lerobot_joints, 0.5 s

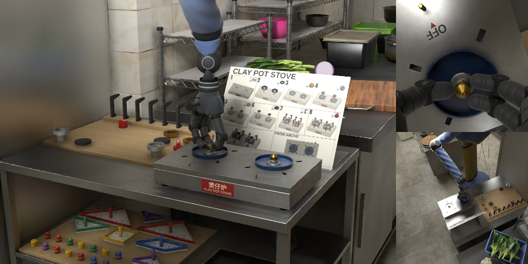R joints 38 95 -75 92 -53 3 55, 406 -871 870, 0 0 -100, 84 55 0, 20, tips 0 -22 159, 15 20 160, -15 20 160. Torso joints 864. Base. Camera -1323 -909 1450, 96 4 -29, 4 -100 -2
{"j1.pos": 38.4, "j2.pos": 95.3, "j3.pos": -75.3, "j4.pos": 91.7, "j5.pos": -53.3, "j6.pos": 2.9, "j7.pos": 54.8, "grip.pos": 13, "thumb_x.pos": 0.0, "thumb_y.pos": -22.3, "thumb_z.pos": 158.8, "index_x.pos": 15.2, "index_y.pos": 20.2, "index_z.pos": 160.2, "middle_x.pos": -15.2, "middle_y.pos": 20.3, "middle_z.pos": 159.9, "t1.pos": 863.8, "forward.pos": 0.0, "left.pos": 0.0, "turn_left.pos": 0.0}

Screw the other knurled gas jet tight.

{"j1.pos": 34.9, "j2.pos": 95.3, "j3.pos": -72.1, "j4.pos": 91.4, "j5.pos": -52.7, "j6.pos": 3.4, "j7.pos": -0.9, "grip.pos": 13, "thumb_x.pos": 0.0, "thumb_y.pos": -22.1, "thumb_z.pos": 158.3, "index_x.pos": 15.2, "index_y.pos": 20.2, "index_z.pos": 160.3, "middle_x.pos": -15.2, "middle_y.pos": 20.1, "middle_z.pos": 160.0, "t1.pos": 863.8, "forward.pos": 0.0, "left.pos": 0.0, "turn_left.pos": 0.0}
